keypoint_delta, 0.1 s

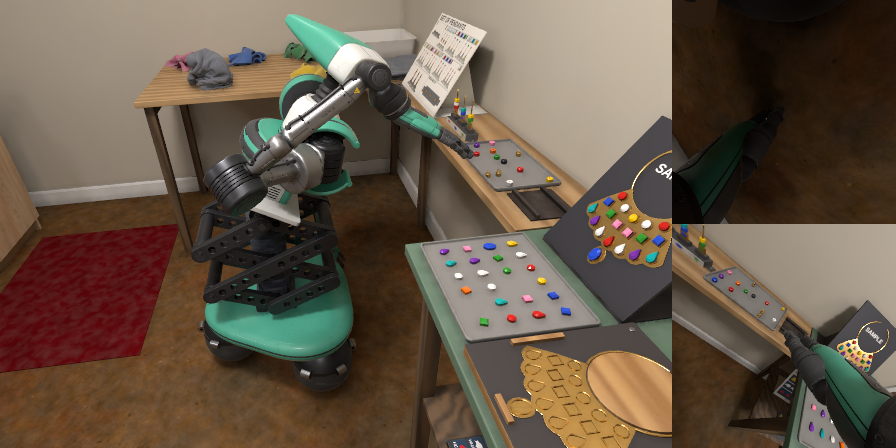R 159 414 857, -1 100 1, 99 0 13, 30, tips 55 104 74, 27 143 97, 5 153 102, -18 145 97, -40 123 85. L -112 1261 1656, -29 57 77, -59 -74 32, 30, tips 55 -104 74, 27 -143 97, 4 -154 102, -18 -145 98, -40 -123 85. Base. Camera 1334, -2 55 84, 100 4 0

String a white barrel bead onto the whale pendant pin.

R500500500504500501495500499t500500500i500500500m500500499r500500500l500500500 L500500500t500500500i499500500m502500500r500500500l500500500 B500500500
